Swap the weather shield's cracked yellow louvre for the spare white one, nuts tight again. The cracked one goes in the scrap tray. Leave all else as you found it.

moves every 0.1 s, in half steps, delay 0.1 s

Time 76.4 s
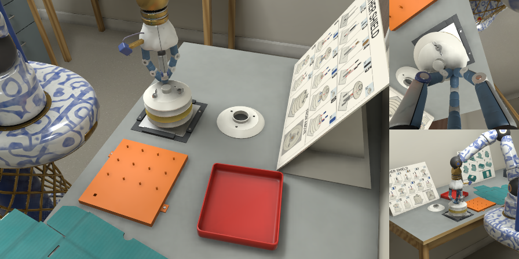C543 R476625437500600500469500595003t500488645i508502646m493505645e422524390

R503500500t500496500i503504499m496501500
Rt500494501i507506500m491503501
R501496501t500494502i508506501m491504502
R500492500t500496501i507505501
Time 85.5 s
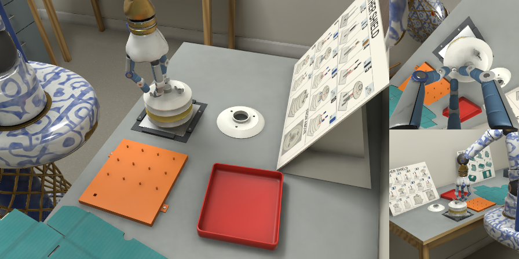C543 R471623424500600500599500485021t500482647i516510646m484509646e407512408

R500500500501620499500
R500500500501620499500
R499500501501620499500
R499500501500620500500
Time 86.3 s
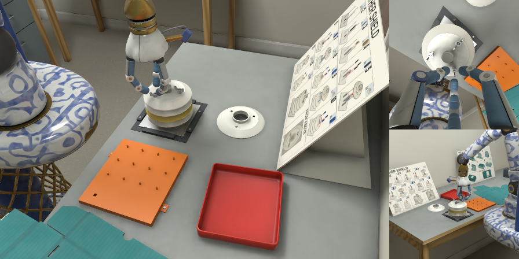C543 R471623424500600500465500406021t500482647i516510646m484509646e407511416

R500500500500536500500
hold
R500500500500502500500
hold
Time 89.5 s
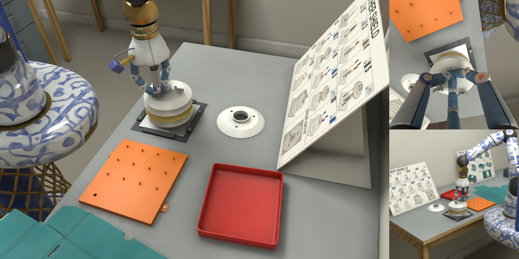C543 R471625424500600500456500590001t500495644i508505645m490502645e415529376

R499504501500380500500
R499504501500380500500
R500502500499386501500i492495496m509498496e520554463
R500502500500428500500t500499500i496497498m506500498
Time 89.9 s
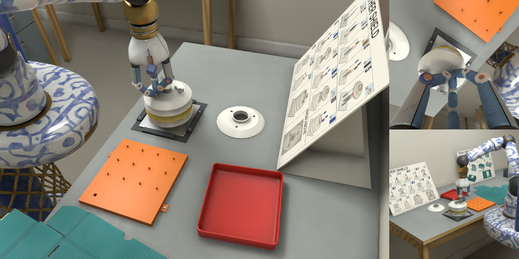C543 R471625424500600500402500522001t500495644i508505645m490502645e419540366

R500500500500474500500t500492502i503501500m499504500
R500494500t500487503i508503502m495507502
R500488500500508500500i509504502m494507501
R497486500500550500500i506503501m495507501
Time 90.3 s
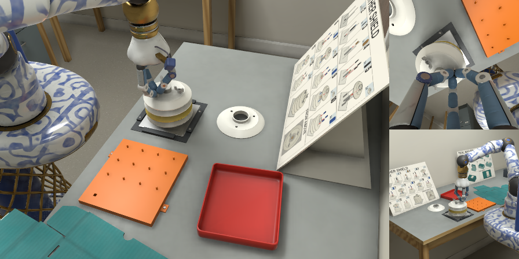C543 R471625424500600500401500490009t500487646i510506645m488504646e420544363

R497490500500594500500m497506501
R500496500500616500500m499501500
R501498499501620499500m501499500e480448542
R500498500501620499500
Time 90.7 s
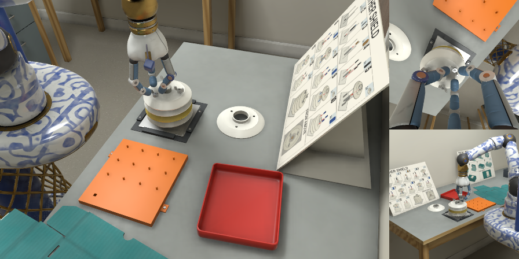C543 R471623424500600500411500546022t500482647i516509646m483511647e417536369

R499498499501620499500m501499500
R500500500500620500500
R500500500500620500500
R500498500501620499500e483462559
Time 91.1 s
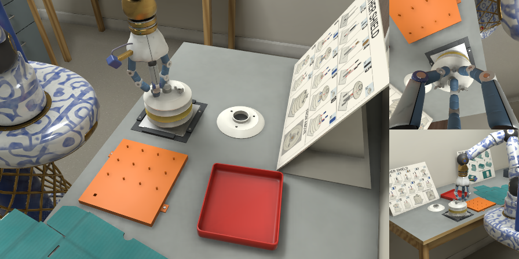C543 R471623424500600500480500598021t500482647i516509646m484509647e412524381

R499498499501620499500
R499500499501620499500
R500500500501620499500
R500498500501620499500
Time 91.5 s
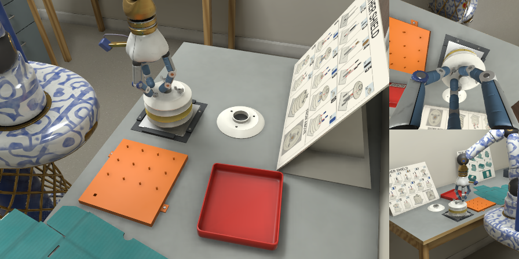C543 R471623424500600500564500577021t500482647i516509646m484509647e409517394

R499498499500620500500e494486545
R499498499500620500500
R500500497501620499500
R500500500501620499500
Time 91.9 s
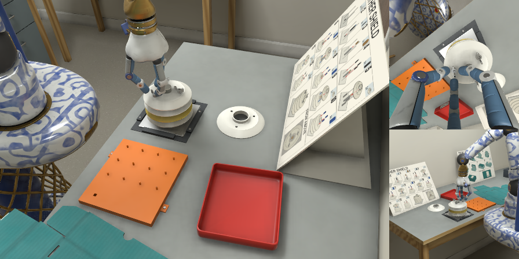C543 R471623424500600500600500498021t500482647i516509646m484509647e407513405

R500500500501620499500
R500498500501620499500
R499498499500620500500
R499500499500620500500e500498508
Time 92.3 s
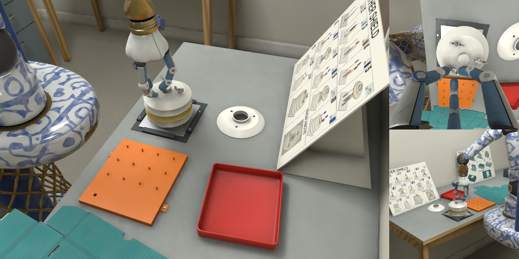C543 R471623424500600500561500421021t500482647i516509646m484509647e406512411

R500500500501620499500
R500500497501620499500
R500500500500612500500
R500500500500576500500
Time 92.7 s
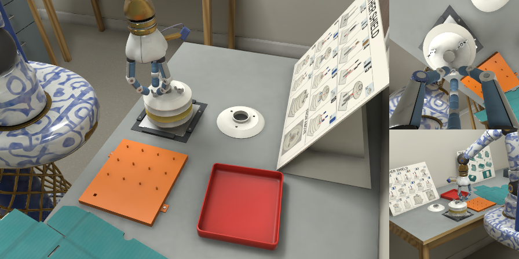C543 R471623423500600501477501403021t500482647i516509646m484509647e406511414

R500498500500536500500
R499498499500512500500
R500500500
hold
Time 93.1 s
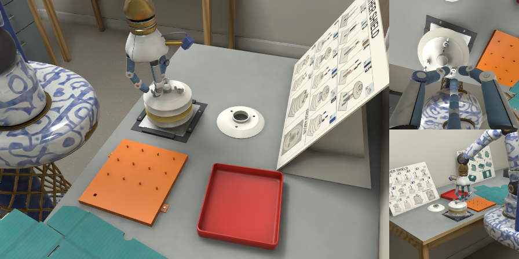C543 R471623423500600500444500417021t500482647i516509646m484509647e406511415

hold
R500510500500514500500
R500518500500526500500t500503500i498499501m502499500
R500514500500520500500t500506500i497498501m504497500
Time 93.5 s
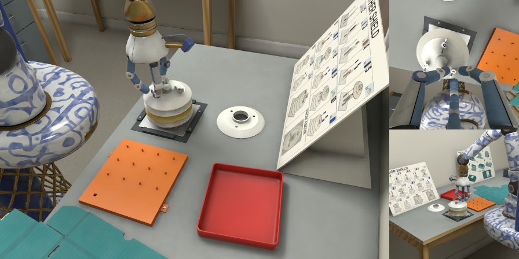C543 R471624424500600500438500422021t500482647i516509646m484509647e407511415

R499508501499506499500i496498500m504497500
Rt500505500i495497500m505497500
R500500500500490500500t500505500i499499500m505497500
R501500499500448500500t500502499i498498499m502499499
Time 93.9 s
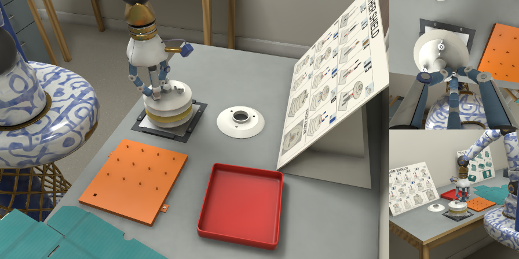C543 R471626424500600500434500424012t500488647i513508648m488507647e408512414

R501500499499404501500t500504497i493495496m505497497
R501500499499384501500t500507495i490491493m508495494e504504479
R501500499500378500500t500509495i489490492m509495494
R500500500501378501500i490490493m507496496
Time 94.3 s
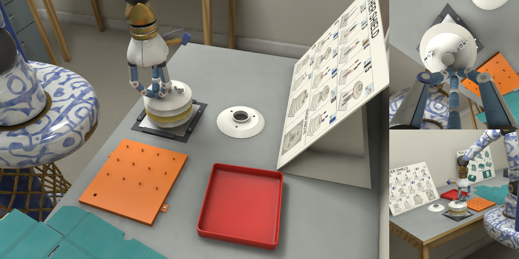C543 R471626423500600500497500400004t500491645i509508646m493504644e409512412

R500502503499378501500t500504498i495495496
R501502501499378501500t500505498i494494497m506496497e506506472
R501502501499378501500
R500502500500380500500
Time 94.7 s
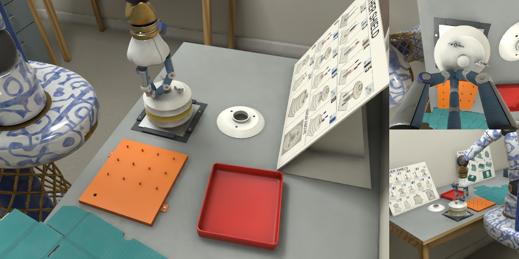C543 R471626424500600500577500436000t500492644i507507644m494504644e409513408

R500502500500380500500e504512459
R500502500499378501500
R500504500499378501500
R500504500499378501500e510524445
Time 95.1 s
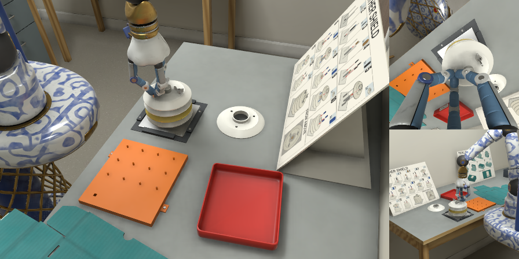C543 R471625424500600500598500520000t500492645i507506645m494504644e410515400

R500504500500378500500
R499504499500380500500
R500504500499380501500e516540434
R501504499499378501500
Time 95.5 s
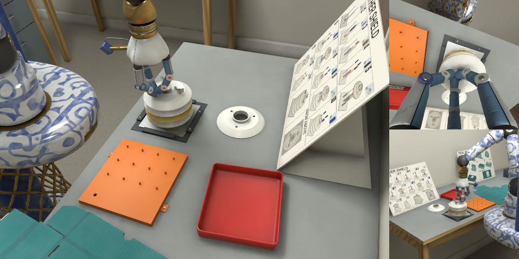C543 R471625424500600500545500589000t500492645i507506645m494504644e411520388

R501504499500378500500
R500504500500378500500
R501504499499378501500e522556442
R501504499499378501500
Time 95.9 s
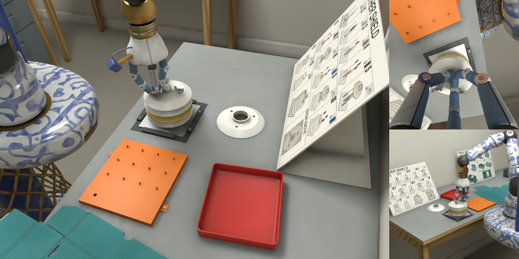C543 R471625424500600500458500591000t500493645i507506645m494504644e415530375

R501504499500380500500
R501504499500380500500
R503504500499386501500t500504498e523556463
R503502500499428501500t500500499i498496497m501498498
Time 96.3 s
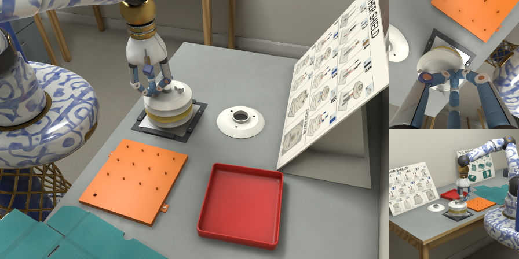C543 R470625424500600500403500525000t500493644i507507645m494504644e418541365

R503500500500474500500t500493501i504500500m495502501
R501494501500496500500t500489502i509502501m490505502
R501488501500508500500t500489503i509502502m490505503
R503488500500550500500i509501502
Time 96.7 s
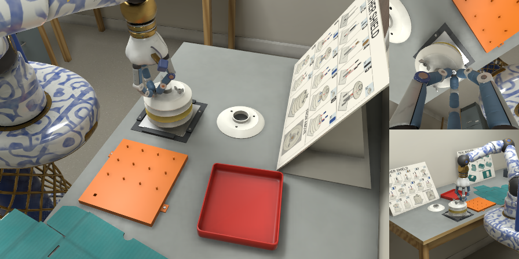C543 R471624424500600500400500504013t500485646i511509645m488507645e420546362

R500492500500594500500
R500494500500616500500i501500500e480446537
R500498500501620499500i499500500
R501500499501620499500
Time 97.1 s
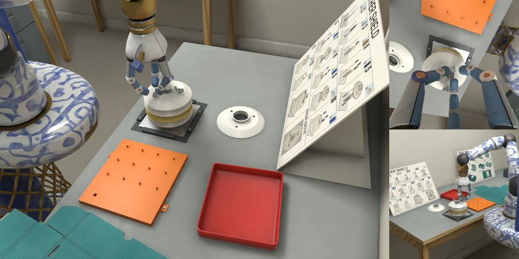C543 R471623424500600500425500566023t500481647i518509647m484509647e417537367

R500500500501620499500
R500498500501622499500i499500500
R500498500501620499500e483456556
R500498500503620500500
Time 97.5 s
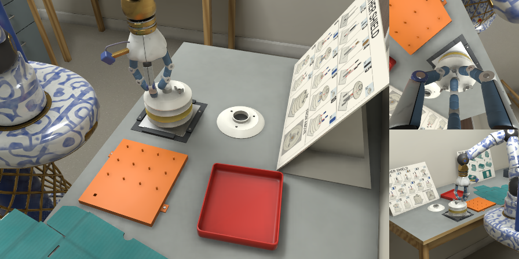C543 R471623424501600499505500600022t500481647i516509647m484509647e412526379

R500500500503620500500
R500500500500620500500
R500498500500620500500
R501498499501620499500e491478554
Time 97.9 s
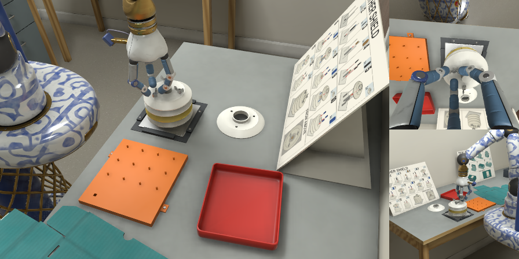C543 R471623424500600499581500559022t500481647i516509647m484509647e409517393

R501498499501620499500
R501500499501620499500
R500500500500620500500
R500498500500620500500
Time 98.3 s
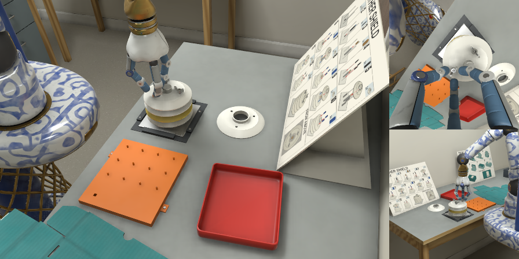C543 R471623424500600500597500474022t500481647i516509647m484509647e408513404

R500498500501620499500e496496524
R500500500500620497500
R500500500500620500500
R501500501500620500500
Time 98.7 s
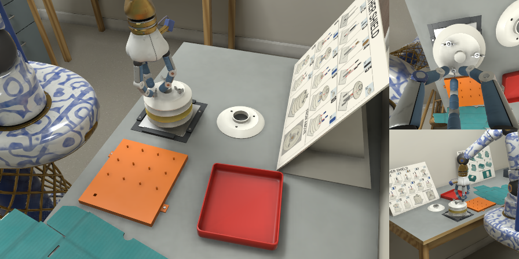C543 R471623424500600500540500409022t500481647i516509647m484509647e407512410

R501500499501620499500
R500500500500620497500
R500498500499612499500
R500498500500576500500
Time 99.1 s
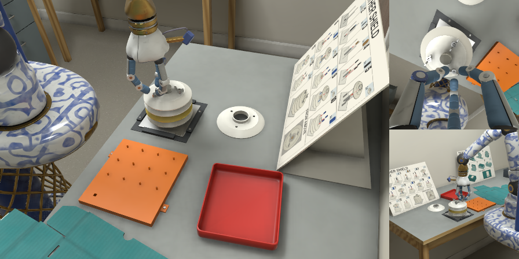C543 R471623424500600500455500411022t500481647i516509647m484509647e407511414

R500500500500536500500
R500500500500512500500
hold
hold
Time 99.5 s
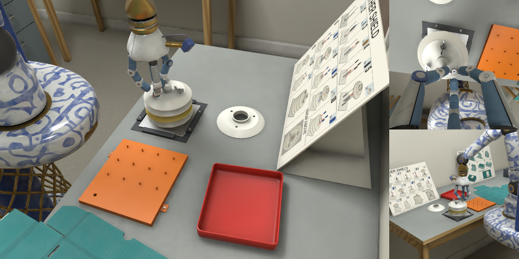C543 R472623424500600500433500426022t500481647i516509647m484509647e407511415

R500510500500498500500
R500518500500496500500t500504500i498498500m503498500
R500516500500496500500t500506500i496497500m505497500
R500508500t500504501i496497500
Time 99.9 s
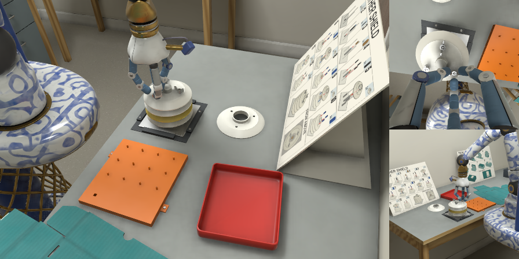C543 R472625424500600500434500425017t500485646i515509647m485509647e408512414

R500504500500498500500t500504501i495497500m505497500
R500502500500488500500t500505500i495498500m505497500e501502490
R499500501500448500500t500506500i495497500m501500500
R499500499499404501500t500507499i495497500m500500499
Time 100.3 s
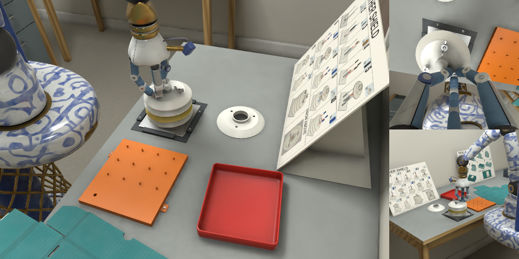C543 R472626424500600500441500419008t500489648i510506647m488507648e409512413

R499502501499382501500t500504498i497498498m506497497
R499502501500378500500t500506496i493497495m511494495e503504477
R497502500500378500500t500506496i494497495
R499502499499378501500
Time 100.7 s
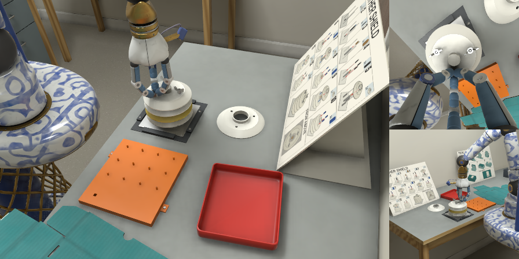C543 R471625424500600500521500402004t500491647i507503646m489506647e409512410

R499502499499378501500
R500502500501378501500i496499498m508496496e504510462
R500502500501376501500t500507496i495498497m509496495
R501504499500376500500t500508496i494498497m510495495e507516451
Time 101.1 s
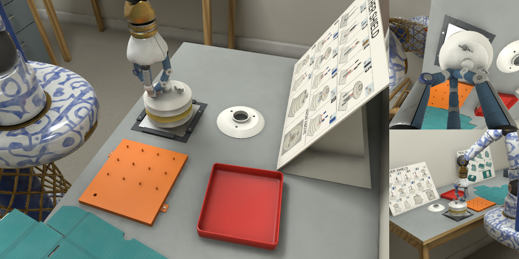C543 R471625424500600500590500456002t500491647i506502645m491504646e409513405

R501504499499378501500t500509495i493497496m511495495
R501502499499378501500t500510495i492497496m512495494
R501504499501378501500e512530435
R501504499501378501500
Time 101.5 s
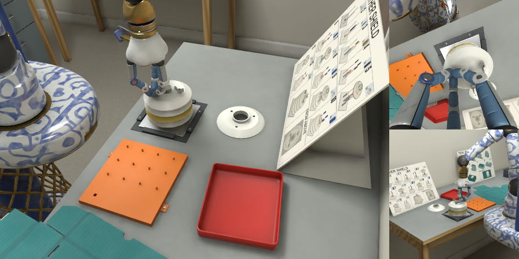C543 R471625424500600499590500543001t500490647i506501645m491503646e410517395

R501504499499378501500e517542429
R501504499499378501500
R503504497499378501500
R503504500499378501500
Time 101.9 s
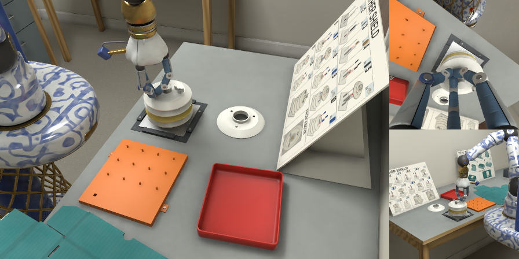C543 R470625424500600500523500597001t500491647i507501645m492504646e413525381

R503504500499378501500e523558441
R503504500500376500500
R503504500500376500500
R504504501499378501500
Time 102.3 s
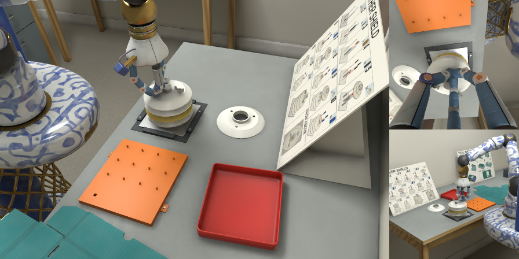C543 R471625423500600501438500578001t500491647i507502645m492504646e416536368

R504504501497378500500e527558465
R501504501499386499500t500507496i493498496m508496495
R501504501500428500500t500502499i498499499m503498499
R501500501500472500500t500499500i501500500m499500500
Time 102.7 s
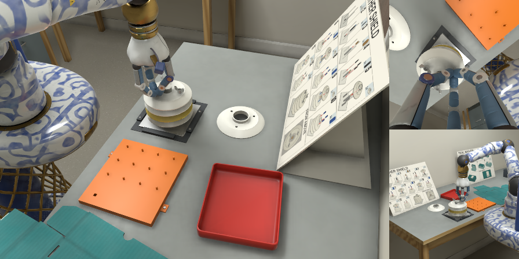C543 R471625423500600500400500507001t500491647i507502645m491504646e421548361

R501494501t500499500
R500488500499508499500t500498500i502501500m498501500
R499486501500550500500t500498500i503502500m497502500
R499490501500594500500t500494499i505504500m495503500e483456525
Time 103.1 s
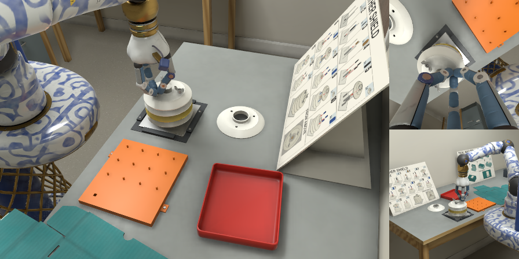C543 R471623424500600500400500508005t500488647i508502645m490505646e421548360

R500496500500616500500t500493499i506505501m494504500e479448532
R500498500500620500500i506505502m496503501
R500498500501620499500i505505502
R500498500501620499500i504505502e479448544
